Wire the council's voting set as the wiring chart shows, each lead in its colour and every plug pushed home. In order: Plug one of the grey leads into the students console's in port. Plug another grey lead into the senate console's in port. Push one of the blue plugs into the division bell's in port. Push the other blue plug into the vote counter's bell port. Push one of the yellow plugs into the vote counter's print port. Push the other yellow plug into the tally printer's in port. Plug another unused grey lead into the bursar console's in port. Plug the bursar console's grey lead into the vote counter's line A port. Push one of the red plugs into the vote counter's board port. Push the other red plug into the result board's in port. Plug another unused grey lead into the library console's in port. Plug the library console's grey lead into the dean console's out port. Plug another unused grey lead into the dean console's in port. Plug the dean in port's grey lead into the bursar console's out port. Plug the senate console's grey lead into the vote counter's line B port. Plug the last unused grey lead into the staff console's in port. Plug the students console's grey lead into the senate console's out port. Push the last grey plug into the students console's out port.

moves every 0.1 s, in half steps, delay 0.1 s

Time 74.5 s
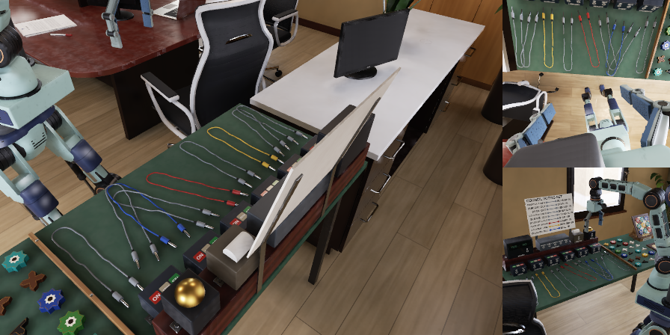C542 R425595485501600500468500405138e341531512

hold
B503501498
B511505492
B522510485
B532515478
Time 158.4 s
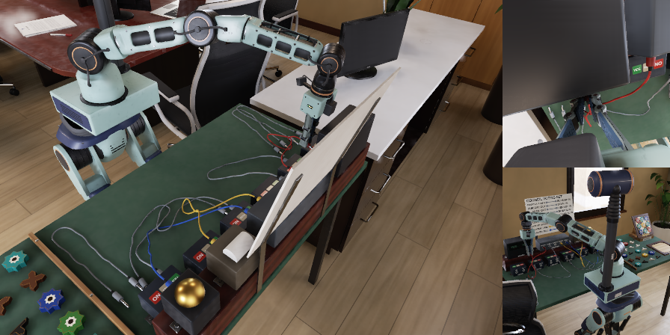C542 R550669475492599507437500422012e471593494

hold
hold
hold
hold
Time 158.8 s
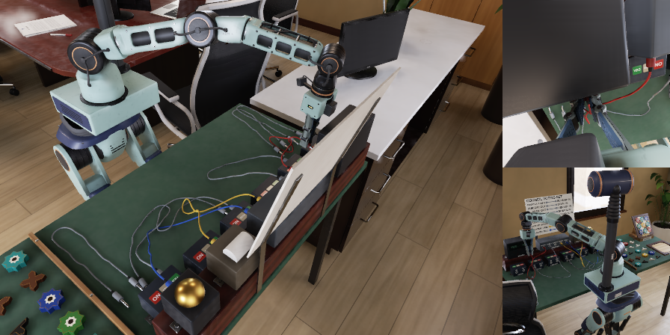C542 R550669475492599507437500422012e471593494

R497496503493500490500
R494494506484500482500
R489488509480498478500
R490490507478498476500
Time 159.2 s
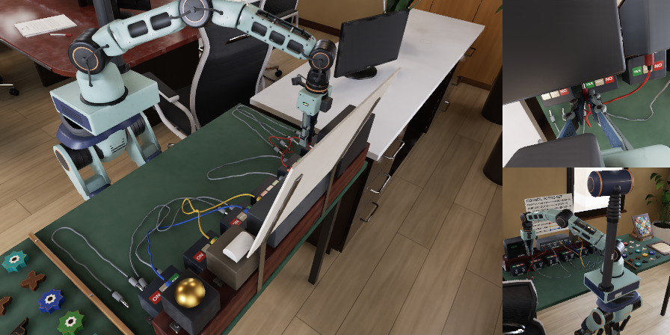C542 R549669476501600499438500422012e468582499

R496492501486500483500
R506494494
R515500487
R518502484
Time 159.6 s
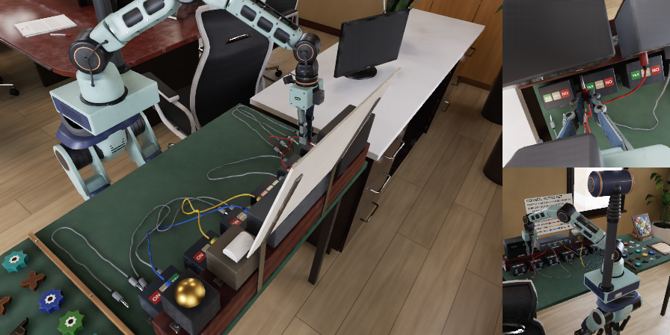C542 R549667475511599491438500422012e462570507

R511500491
R504500496
hold
hold
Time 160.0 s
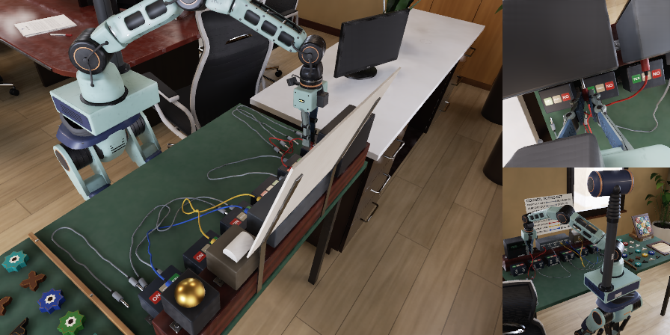C542 R551668474511599492438500422012e464573505

R517498488
R529498478
R538496470
R541496467
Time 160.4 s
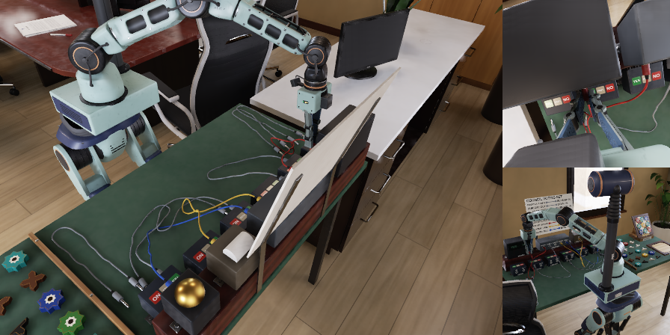C542 R553668472508599493438499422013e466577503

R542496466
hold
R513494490
R500494500
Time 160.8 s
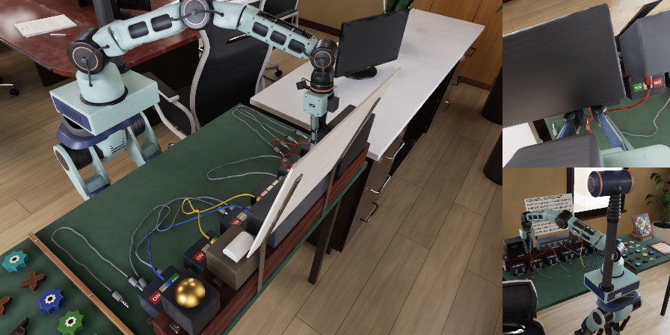C542 R557668469509599493438500422012e468582500

R497494503
hold
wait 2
R500494500499500499510
R500494500499500499507
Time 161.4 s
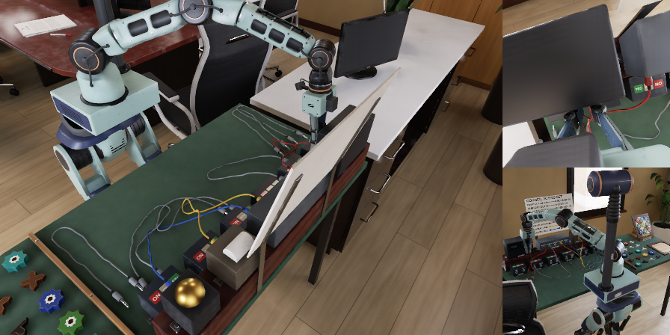C542 R557668469511599491438500422012e467580501

hold
hold
hold
R494504506497500497500
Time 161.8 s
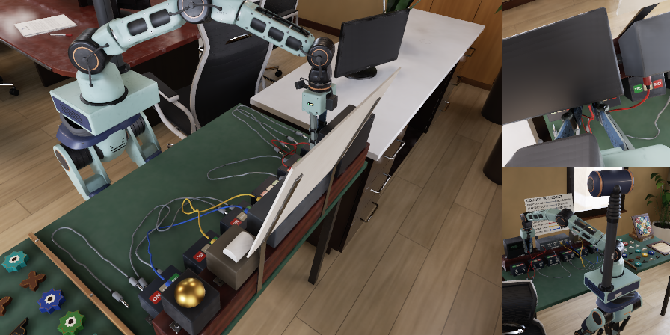C542 R557667469511599491438500422020e467580501

R489508509496500493500
R490506507
hold
R500500500
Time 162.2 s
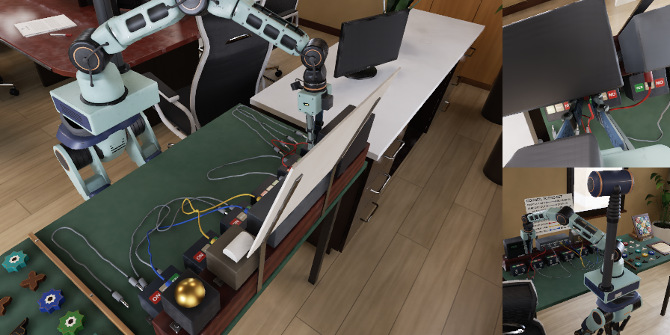C542 R555668470515598489438500422020e465575504

R501500501499500501480
hold
R500500500500500500500
hold
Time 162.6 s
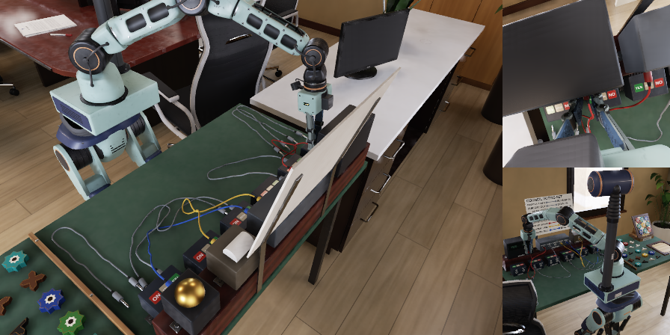C542 R555668470514598488438500422020e465576504

hold
hold
hold
hold
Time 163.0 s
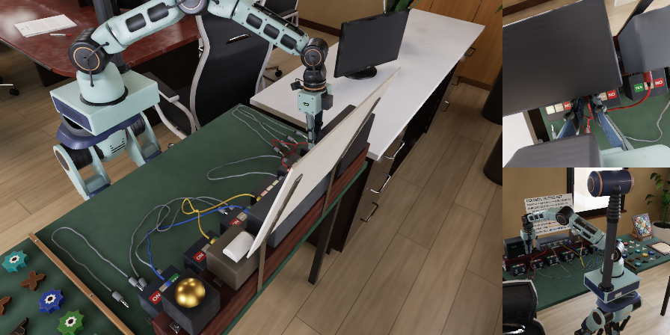C542 R555668470514598489438500422013e465575504

hold
hold
R511500491
R522500483
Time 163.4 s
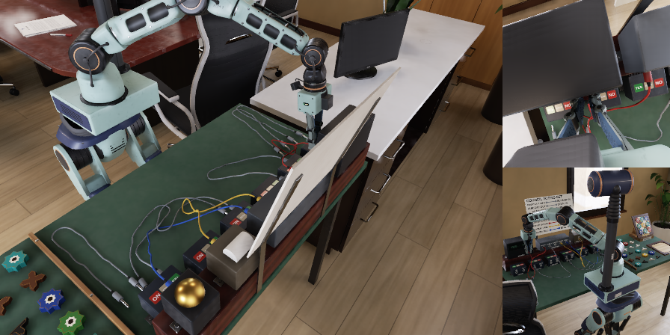C542 R555668470514598489438500422012e465575504

R524502481
R518502487
R511502491
R506502497
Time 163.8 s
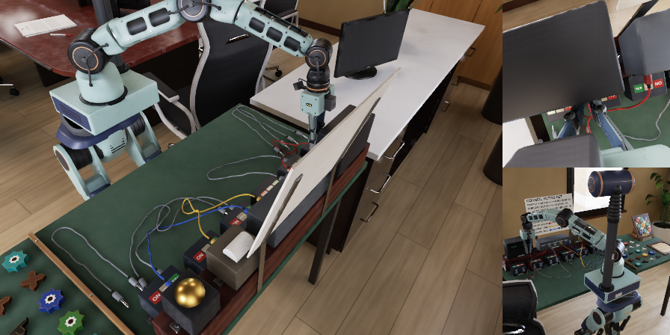C542 R556668470512599490438499422012e467580502

R503500497
hold
hold
R501500499
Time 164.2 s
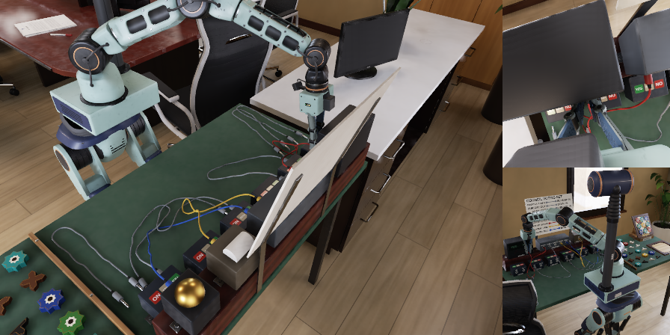C542 R556668470514598489438500422012e466577503

R499500501499500499510
R497500503
hold
hold
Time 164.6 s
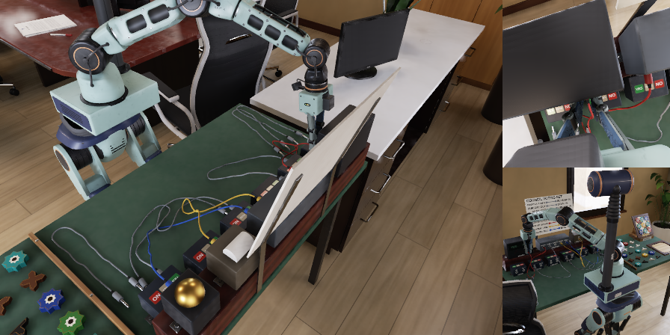C542 R556668470514598489438500422022e465576503

R500498500
R499480501
R492466506
R475472520500504500500e481464526
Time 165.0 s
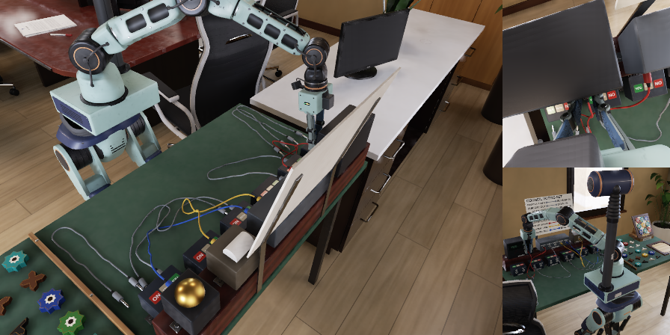C542 R556667470514598488438500422022e465575504

R455492535500508500500e471452541
R438508546500514500500
R427520555500520500500
R426532556499522501500
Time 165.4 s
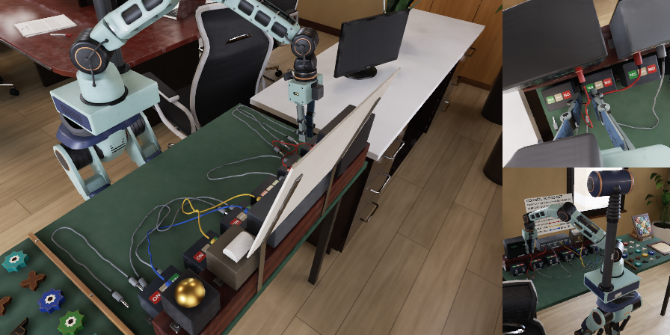C542 R544665478514598488432501427023e456562514

R429542553500524503500
R436550546501524501500
R440556545501520501500
R451552536499512501500
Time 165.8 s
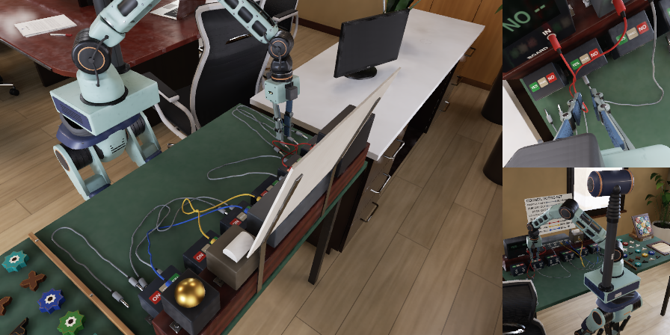C542 R531673489512598486421501439023e452558522

R461546529499508501500
R472536520
R482524513
R492512506
